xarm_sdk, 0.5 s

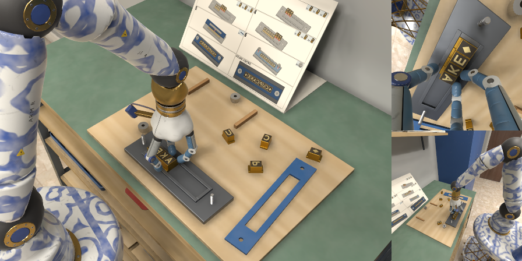R 407 70 49, -2 1 -100, 99 14 -2, 34, tips 0 -44 147, 14 8 147, -14 8 147. Base. Camera 103 -476 778, 39 58 -72, 82 -58 -2
arm.set_servo_cartesian([407.4, 70.2, 49.0, -178.9, -1.0, 98.0])
arm.set_gripper_position(204)
arm.move_thumb(0.0, -43.7, 146.5)
arm.move_index(13.6, 7.7, 146.9)
arm.move_middle(-13.8, 7.8, 147.1)
base.move(0.0, 0.0, 0.0)

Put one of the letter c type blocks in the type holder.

arm.set_servo_cartesian([418.0, 101.2, 87.3, -179.1, -1.0, 107.9])
arm.move_thumb(0.0, -43.5, 146.4)
arm.move_index(13.0, 8.2, 146.9)
arm.move_middle(-13.9, 8.0, 146.7)
